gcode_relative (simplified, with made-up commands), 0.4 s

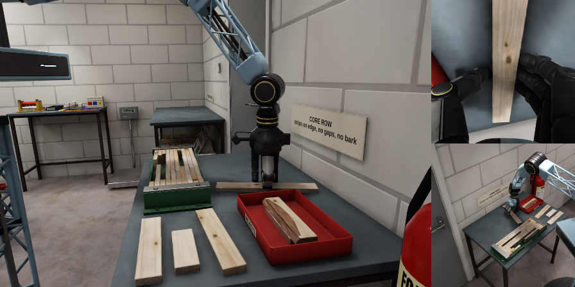R 774 290 27, -2 10 -99, -18 98 10, 51, tips 0 -38 176, 30 36 178, 0 36 178, -30 36 178. Camera 855 -524 336, -27 94 -22, 96 27 -3

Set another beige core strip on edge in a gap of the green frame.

G91 G1 X0.1 Y0.0 Z0.0 A0.0 B0.0 C0.0 S43.6
M100 (thumb) 0.0 5.6 -0.3
M100 (index) 0.0 -4.9 0.0
M100 (middle) 0.0 -4.9 0.0
M100 (ring) 0.0 -6.0 0.0
